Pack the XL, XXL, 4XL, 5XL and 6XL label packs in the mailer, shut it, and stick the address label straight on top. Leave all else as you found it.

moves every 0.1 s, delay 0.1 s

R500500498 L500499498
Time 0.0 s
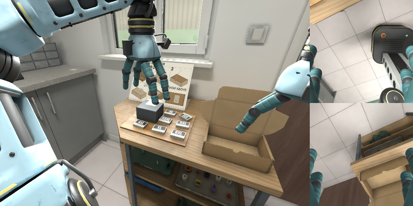C527 R557542296500600500434500575112t519434631i519566631m481566631r481434631e566510223 L493534336500600500566500425112t519566631i519434631m481434631r481566631e432507300 E549526

E490505
E465516
R500499499 E431531
E400545
E384552
E389550
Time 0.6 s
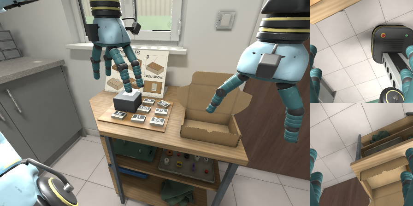C534 R536539310500600500416500554112t519434631i519566631m481566631r481434631e565507242 L463531331500600500584500446112t519566631i519434631m481434631r481566631e414504279 E533533

E413539
hold
hold
hold
hold
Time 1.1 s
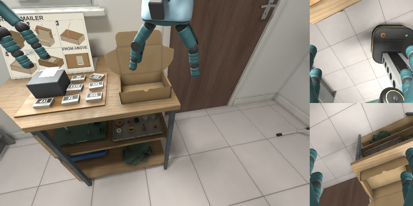C543 R505535318500600500402500521112t519434631i519566631m481566631r481434631e555504265 L429527312500600500598500479112t519566631i519434631m481434631r481566631e402501247 E512543

hold
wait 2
R501498498 L500498499
R501492498e500493500 L500492499e500493501
R501483498e500484500 L501483499e500484501
R501474499e499477501 L501474499e501476501
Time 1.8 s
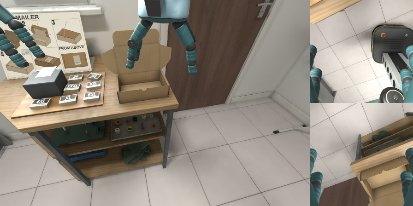C543 R504535318500600500402500520112t519434631i519566631m481566631r481434631e555504266 L428527312500600500598500480112t519566631i519434631m481434631r481566631e402501246 E511543

R501470499e498474501 L501470498e501472501
R501470499e498474501 L501470499e501472501
R500476499e500473500 L501475499e499474500
R500484499e502480500 L501484499e498481500
R501493499e502489500
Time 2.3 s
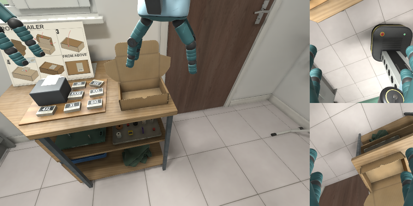C543 R504535318500600500402500520112t519434631i519566631m481566631r481434631e554505266 L428527312500600500598500480112t519566631i519434631m481434631r481566631e402502246 E511543

Re501498500
hold
hold
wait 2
L500499498
L498500498501500497500
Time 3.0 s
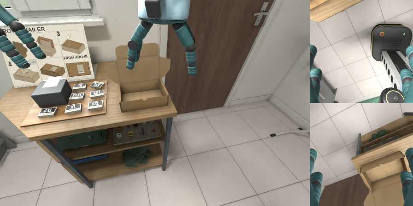C543 R504535318500600500402500520112t519434631i519566631m481566631r481434631e555503266 L428528312500600500598500480112t519566631i519434631m481434631r481566631e401501246 E511543

L495502497502500493500
L492505496503501487500
L491508496505502481500e473526491
L492511496506504476500e467535491
L496513497507507471500e464545494
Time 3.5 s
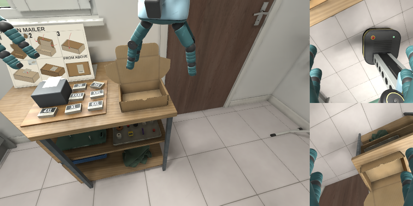C543 R504535318500600500402500520112t519434631i519566631m481566631r481434631e555503266 L425530311517599504596485479112t519566631i519434631m481434631r481566631e395506244 E511543

L505515499507511468500e462555501
L517515501508515464500e463565511
L531512502508519463500e468570522
L547505501509525462500e477570537
L559501500509530466500e488565552
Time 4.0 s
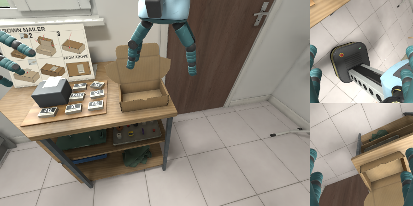C543 R504535318500600500402500520112t519434631i519566631m481566631r481434631e555503266 L432535311563577506572444458112t519566631i519434631m481434631r481566631e380530245 E511543

L563505504511533474500e500557561
Re498500501 L557520515514532486500e510542564
L548537525517529499500e518527560
Re500499501 L543547530519527509500e522510555
Re500500501 L542551529521526516500e526498551
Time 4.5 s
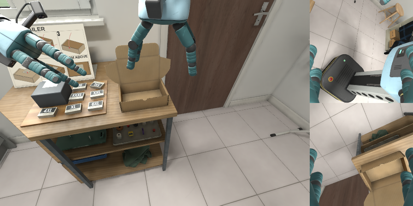C543 R504536318500600500402500520112t519434631i519566631m481566631r481434631e555503266 L457546318577561482526444421112t519566631i519434631m481434631r481566631e381554274 E511543

L540550526522527520500e529488546
L535547523522527524500e531479542
L527543522522525526500e531472535
L518537521522523528500e530469528
L509531521521521528500e528468521
